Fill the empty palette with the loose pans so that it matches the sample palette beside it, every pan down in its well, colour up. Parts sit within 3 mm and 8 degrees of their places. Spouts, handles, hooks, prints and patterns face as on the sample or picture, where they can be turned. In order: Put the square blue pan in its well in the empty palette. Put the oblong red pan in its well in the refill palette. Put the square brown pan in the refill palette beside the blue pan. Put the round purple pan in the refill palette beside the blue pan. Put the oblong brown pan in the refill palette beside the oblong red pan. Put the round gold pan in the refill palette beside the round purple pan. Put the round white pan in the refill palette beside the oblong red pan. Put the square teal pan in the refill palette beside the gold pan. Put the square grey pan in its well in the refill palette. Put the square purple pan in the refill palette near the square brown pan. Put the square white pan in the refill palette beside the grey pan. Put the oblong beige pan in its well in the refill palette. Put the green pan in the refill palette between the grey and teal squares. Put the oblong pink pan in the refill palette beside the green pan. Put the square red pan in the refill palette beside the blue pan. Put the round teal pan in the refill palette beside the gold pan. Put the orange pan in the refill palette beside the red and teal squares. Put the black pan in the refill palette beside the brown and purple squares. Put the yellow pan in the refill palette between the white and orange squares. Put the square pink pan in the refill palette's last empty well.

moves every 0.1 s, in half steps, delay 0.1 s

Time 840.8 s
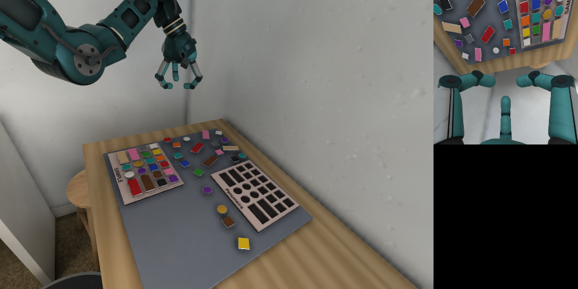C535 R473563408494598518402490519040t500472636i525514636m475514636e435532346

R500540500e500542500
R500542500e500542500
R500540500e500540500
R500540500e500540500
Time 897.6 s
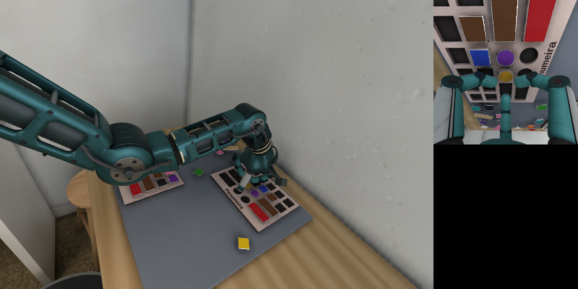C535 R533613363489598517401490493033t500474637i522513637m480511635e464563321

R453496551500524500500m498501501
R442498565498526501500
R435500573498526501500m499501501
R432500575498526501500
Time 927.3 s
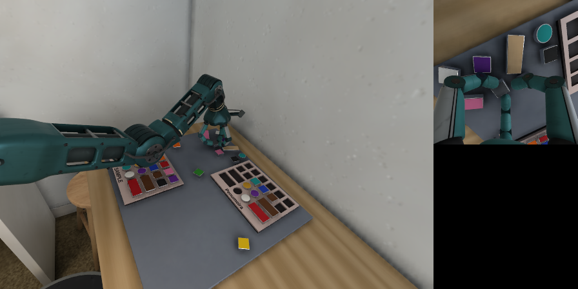C535 R512615410512598485465491407027t500477637i517510636m479512637e461583354

R504476492
R512484483500502500500
R526490465500504500500
R535494448500504500500
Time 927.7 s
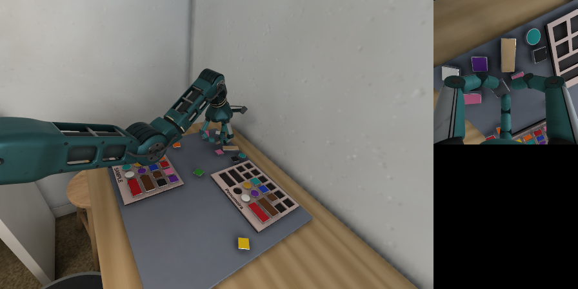C535 R514611407512598485464491407027t500477637i517510636m479512637e462582354

R544498436500506500500
R549500427498506501500
R554500423498506501500
R553500424500506500500
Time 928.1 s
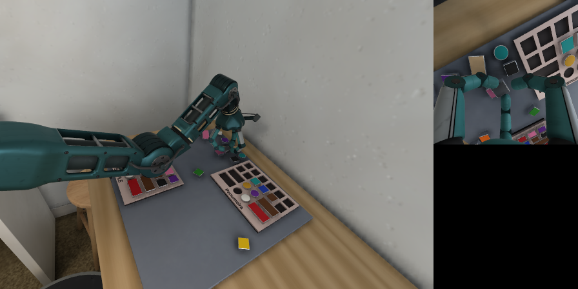C535 R523610393511598485460490409027t500477637i517510636m479512637e467584347

R547500431500506500500
R539500442500504500500
R528498458500504500500
R516500475
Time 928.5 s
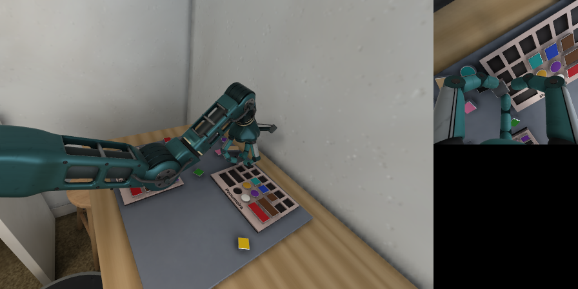C535 R533610379511598485457491410027t500477637i517510636m479512637e473586339

R507510490
R503520498
R500520500
R500512500
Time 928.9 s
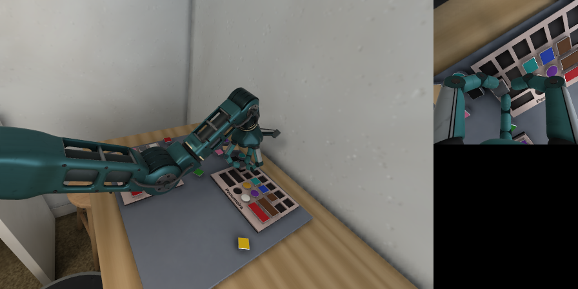C535 R534613377511598485456491411027t500477637i517510636m479512637e474587337

hold
hold
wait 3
R500502500498498501500
R501504502498496501500
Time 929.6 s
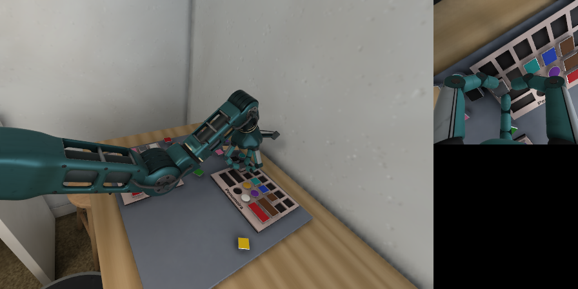C535 R534614377511598484456491411027t500477637i517510636m479512637e473588337

R501504502500496500500
R500506500500498500500t500503499m505498497
R500508500
R500508500
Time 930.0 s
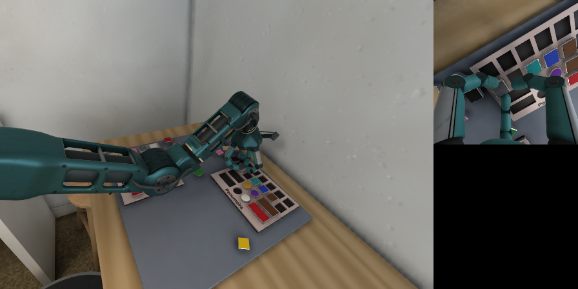C535 R535615377510598484458490410027t500477637i517510636m479512637e473588337

hold
hold
hold
Rt500502499m502499499
R500496500t500500499m500500501
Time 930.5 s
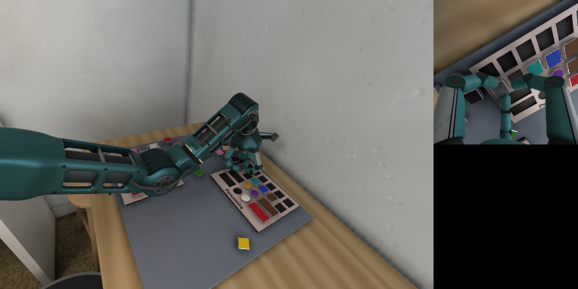C535 R535616377510598484458490410027t500477638i517510636m479512637e473588336

R500488500t500499500i501501500m499501500
R498482501t500498500i502501500m498501500
R496486511504494502500t500496500i505503500m497502499
R491490525510488503500t500495499i507504500m496502499
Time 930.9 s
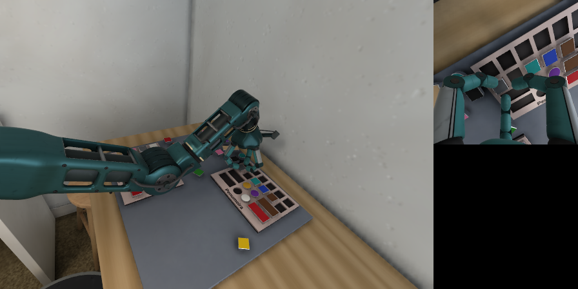C535 R534614377510598484459490410030t500476638i518510636m478513637e474587337

R485494547515482503500m498501499
R478498570521474504500i504502501
R471500590524470504500
R467500601525470506500
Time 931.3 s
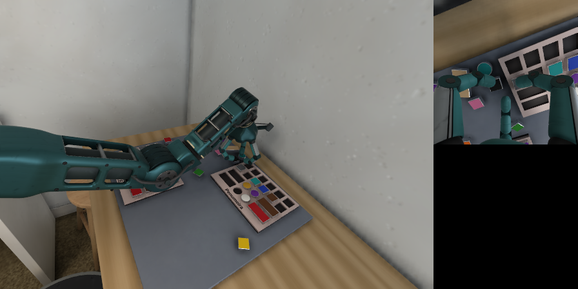C535 R531613389509600498474500404040t500471636i524514636m476514636e474586338

R467498604525470506500
R469498604525470506500
R472500595526472505500
R474500581525472503500
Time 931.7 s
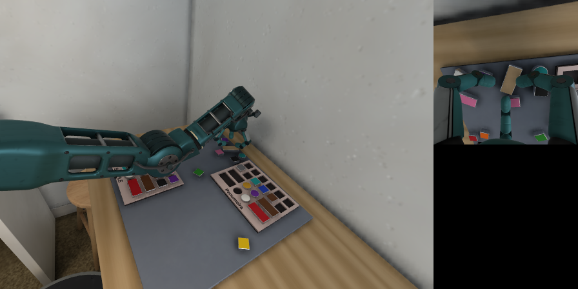C535 R524612412503599517495517402040t500471636i524514636m476514636e473580344

R483500556520478503500
R491502535512484503500
R497506515507492502500
R498508504
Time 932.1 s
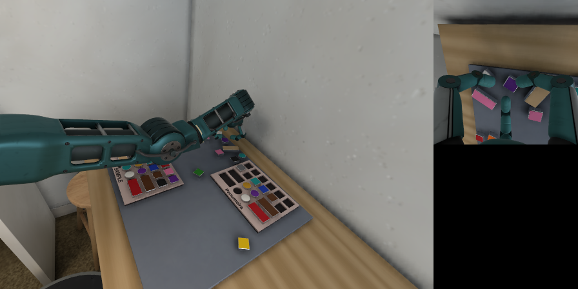C535 R520613423497596528509528405040t500471636i524514636m476514636e474573347

hold
R500502500
hold
hold
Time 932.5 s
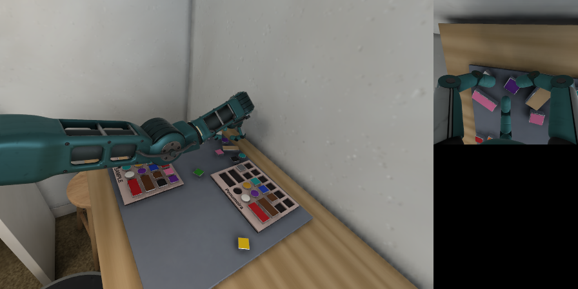C535 R520614424497596529509529405040t500471636i524514636m476514636e474573347

hold
R500510500
R498520501500498500500
R497518500
R500508500
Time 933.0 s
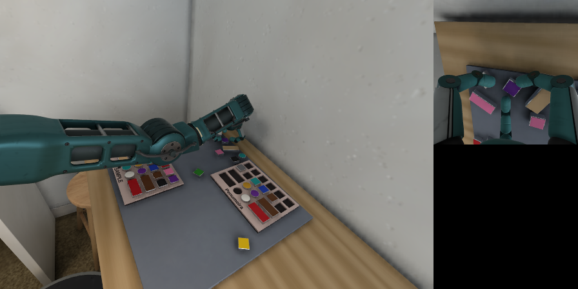C535 R520616424497596529510529405040t500471636i524514636m476514636e474574347

hold
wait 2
Rt500504500i498499500m502499500
Rt500506500i496498500m504498500
Rt500506500
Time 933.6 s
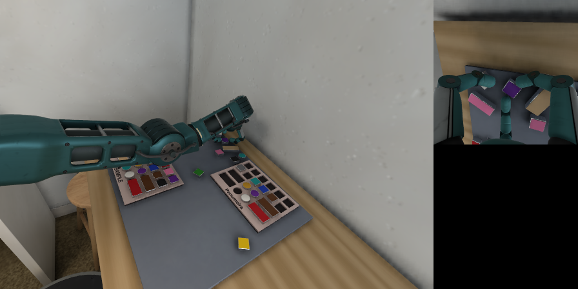C535 R520617424497596529510529405039t500472636i524514636m476514636e474574347

Ri496498500m504498500
Rt500500499i498499499m502499499
Rt500499500i498499500m501499500
Rt500499500i498499499m502499499
Rt500500499i497498499m503498499
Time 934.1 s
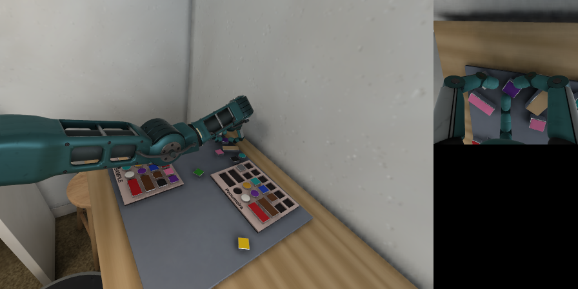C535 R520617424497596529510529405030t500477636i520512637m479512636e474574347

R500494500t500501499i497498498
R500486500
R500476500
R500472497
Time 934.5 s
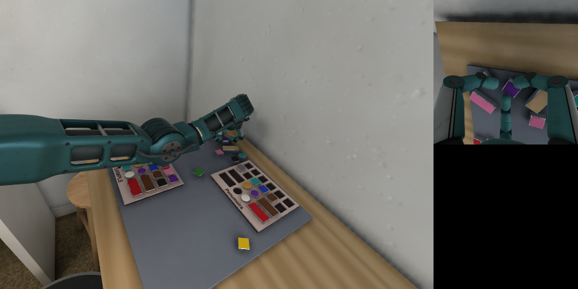C535 R520615424497596529510529405030t500478635i520512636m479512637e474573347

R505476491500506500500
R513482480500512500500
R525490460500520500500
R538494441500528500500
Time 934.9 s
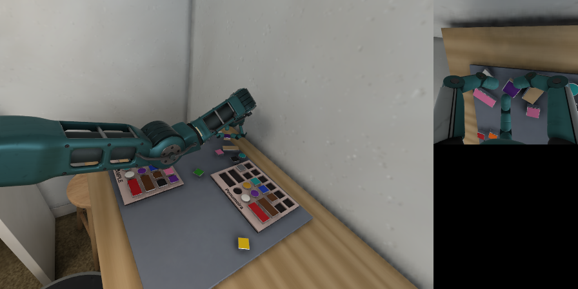C535 R522610421499596529504529405030t500478635i520512636m479512637e474575346

R545500425500534500500
R552500417500534500500
R555500414500532500500
R555500414500532500500
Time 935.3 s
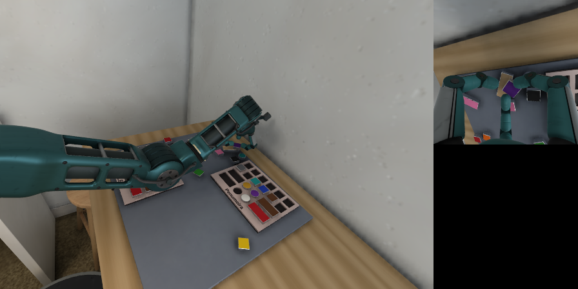C535 R532610404506595529481530406030t500478635i520512636m479512637e475585338

R554502413498532501500
R554500413498534501500
R555500414500534500500
R555500414499532498500
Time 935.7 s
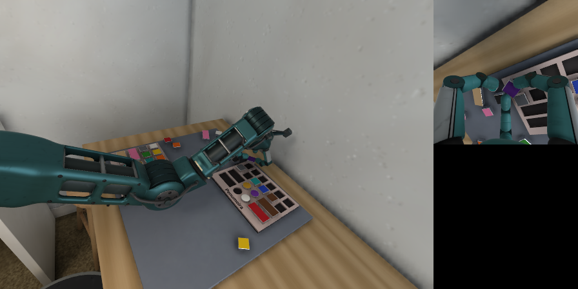C535 R544610386512596527459530414030t500478635i520512636m479512637e477590329

R555500414499532498500
R557500413500532500500
R557500413500532500500
R554498416498534501500
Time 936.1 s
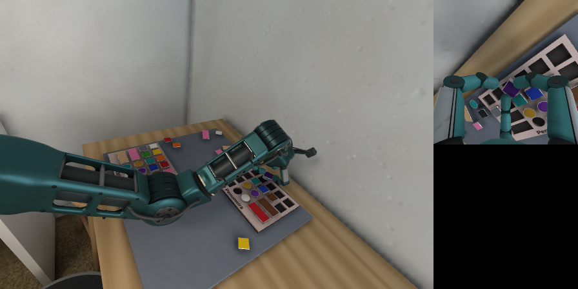C535 R556610367518595524439530426030t500478635i520512636m479512637e480591321

R549498422497534500500
R541498435499532498500
R529500455500524500500
R518502471500516500500
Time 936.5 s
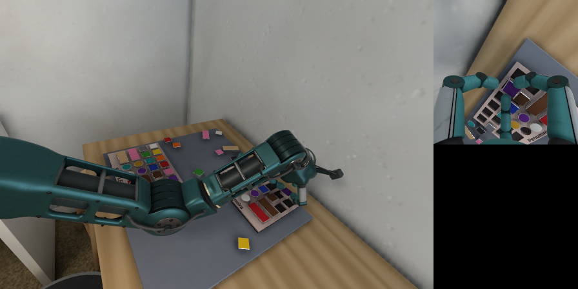C535 R566610351523596518424529443030t500478635i520512636m479512637e483590315

R509510488499508498500
R502520496
R498520501
R500512500500500500500
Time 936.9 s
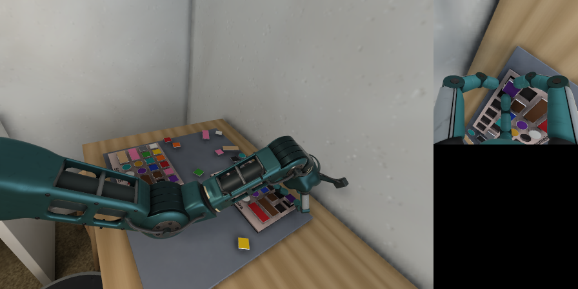C535 R568613349524596516421529446030t500478635i520512636m479512637e483591314

hold
hold
R498500501
hold
hold
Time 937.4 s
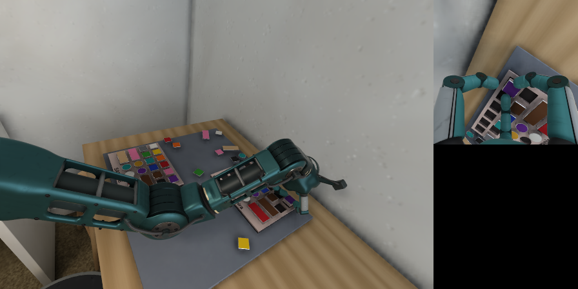C535 R568614349524596516421529447030t500478635i520512636m479512637e482591313

hold
R500502500503500500500
R501504502504500502500
R500506500504500502500
R500506500
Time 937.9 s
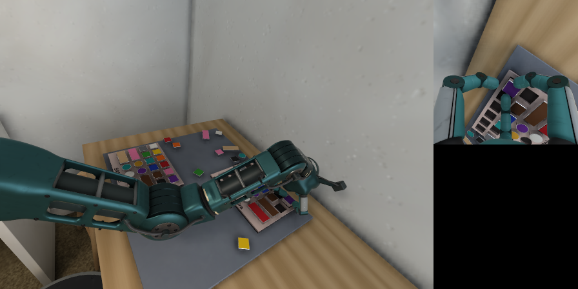C535 R568614349523596518421530447030t500478635i520512636m479512637e482591313

R500508500
R500508500
R500506500
hold
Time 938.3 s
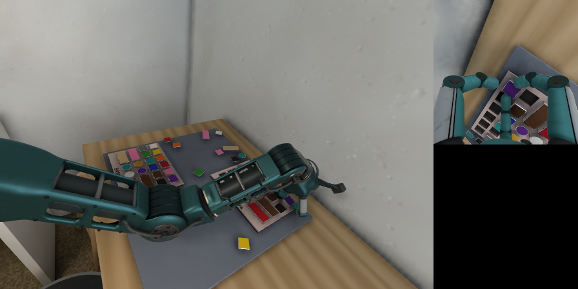C535 R568616349523595519421530447030t500478635i521512637m479512637e482592313

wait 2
Rt500499501i498499499m502499499
Rt500498501i500500499m500500499
Ri501500500m499500500
R500496500
R500490500
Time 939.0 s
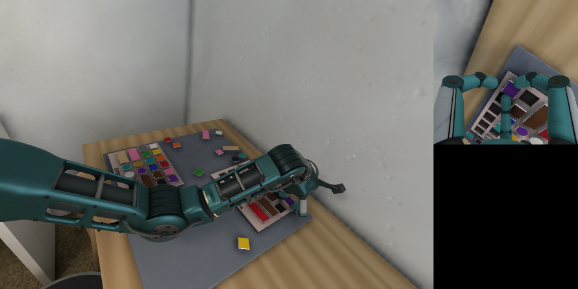C535 R568616349523595519421530447031t500476636i521512636m479512636e482592313

R500486500t500499500
R500486500
R500490500
hold
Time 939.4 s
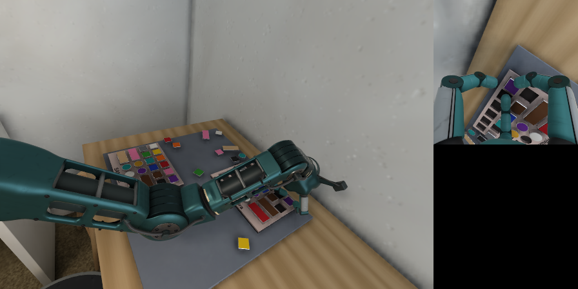C535 R568613349523595519421530447032t500475636i521512636m479512637e482591313

hold
hold
R495498509496496498500t500497500i503502500m497502500
R487496520492488496500
R478494537488480494500
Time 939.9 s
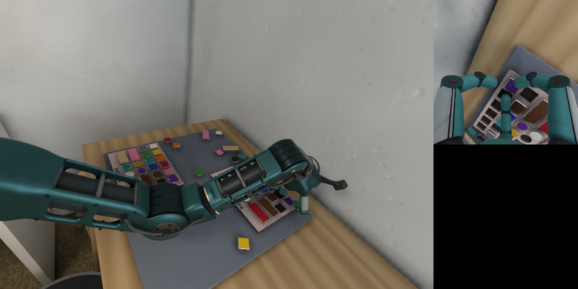C535 R567613349524595518421530446034t500475636i522512636m478512637e482591313

R469494554484474492500
R458496567480470490500
R455496575480468490500
R451496578480468490500
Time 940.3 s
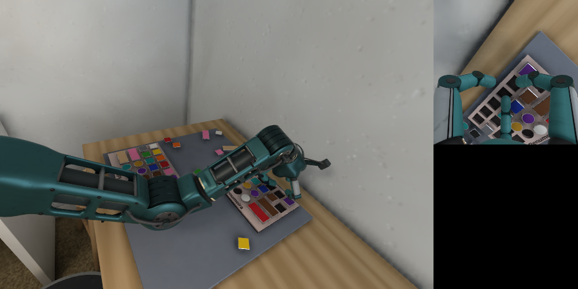C535 R561612360526596512434527430039t500472636i524514636m476514637e480592320

R451496578481470492500
R453496579481470492500
R453496579480470490500
R451496578481468489500
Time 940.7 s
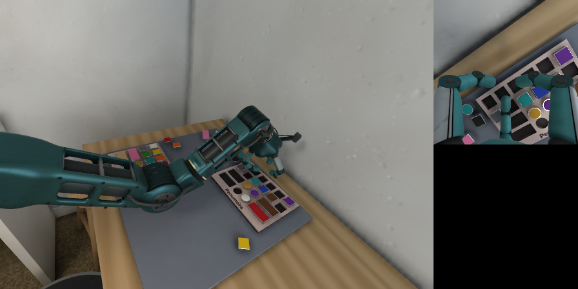C535 R551611377531595504454519413039t500472636i524514636m476514637e475592330

R451496578483470491500
R451498578481470492500
R453498579480470490500
R451498578480468490500
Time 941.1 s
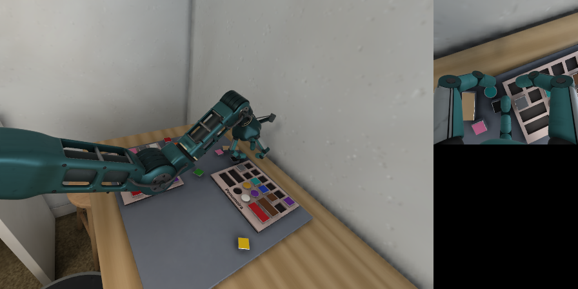C535 R541610393538593498476508403039t500472636i524514636m476514637e470589340

R451498578483468491500
R451500578483470491500
R451500578483470491500
R451502578480470490500
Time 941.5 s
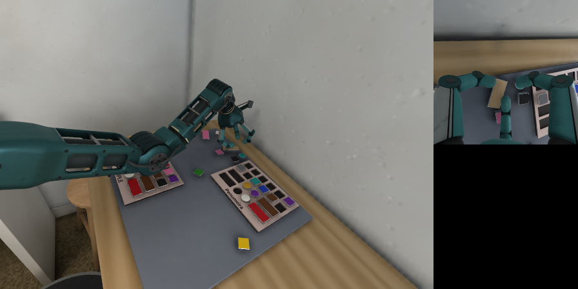C535 R531610410545589495499495400039t500472636i524514636m476514637e464584350

R453502577480470490500
R455502570483468491500
R462504559484470492500
R475508542487476493500
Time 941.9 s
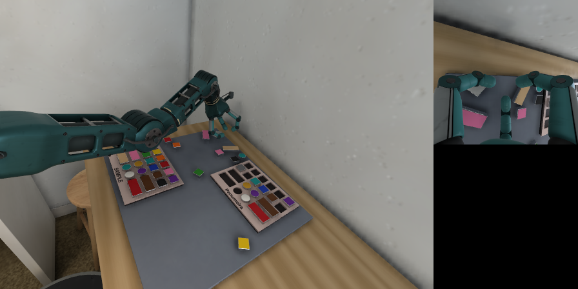C535 R521610426553584493520480404039t500472636i524514636m476514637e458575360

R484508525491484495500
R493510510496492498500
R500506503
R502504499
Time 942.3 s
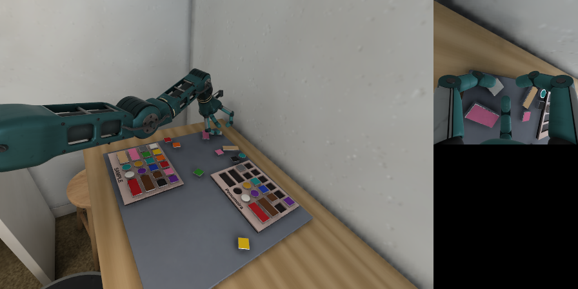C535 R517612433557582494531471410039t500472636i524514636m476514637e456569364

hold
R500500500
hold
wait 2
R498508501
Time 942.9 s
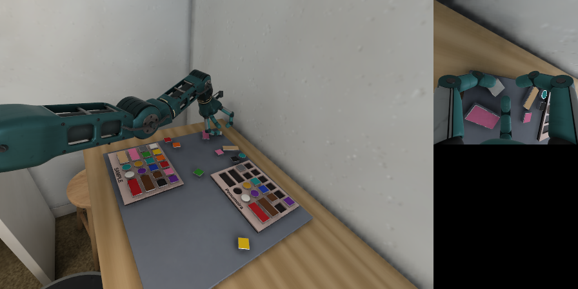C535 R517613433557582494531472409039t500472636i524514636m476514637e456569364

R497516502
R497516502
R498508501
hold
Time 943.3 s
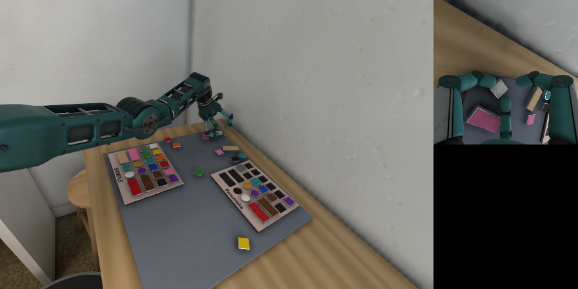C535 R517615433557582494531472409039t500472636i524514636m476514637e455570364

hold
Rt500504500i498499500m503498500
R500502500t500510500i493496500m508496500
Rt500512500i490494500m511494500
Rt500501500i497499500m502499499
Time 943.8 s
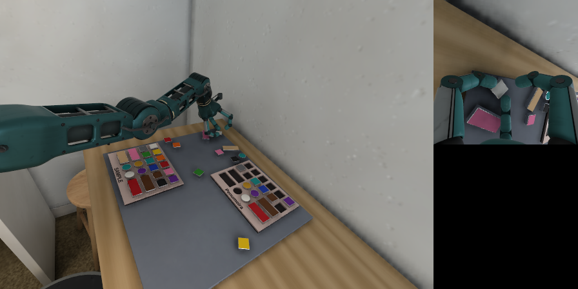C535 R517615433557582494531472409033t500476636i522513636m479512637e455570364

Rt500499498i501500499m503498496
Rt500499497
Rt500504498i499499499m505497497
R500498500m504498499
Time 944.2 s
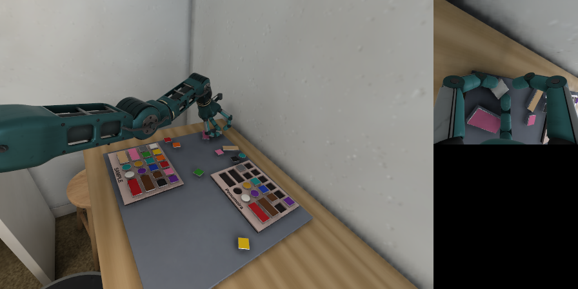C535 R517616433557582494531472409030t500476637i519511636m480512636e455570364

R500492500
R500484500
R500476500
R502472499
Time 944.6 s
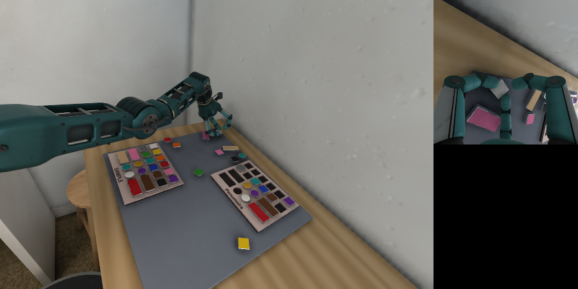C535 R516614433557582494531472409028t500477637i517510635m479512638e455569364

R505476491498494501500
R511482479500488500500
R523490457500480500500
R534494439500472500500
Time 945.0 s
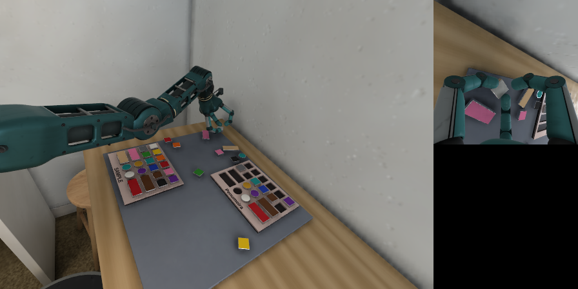C535 R518609431557582497535472411028t500477637i517510635m479512638e456571363

R541498423500468500500
R547500413498468501500
R550500411498468501500
R550500411500468500500
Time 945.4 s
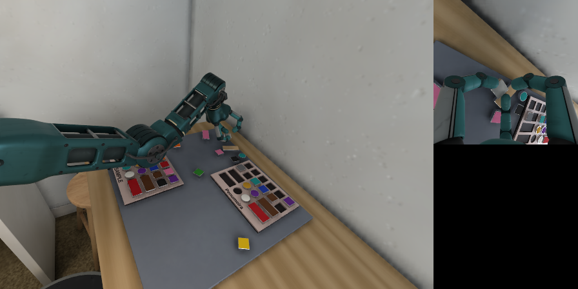C535 R526608416557582509554472421028t500477637i517510635m479512638e463584351

R550502411500468500500
R548500412498468501500
R545500420498470501500
R539500432500470500500
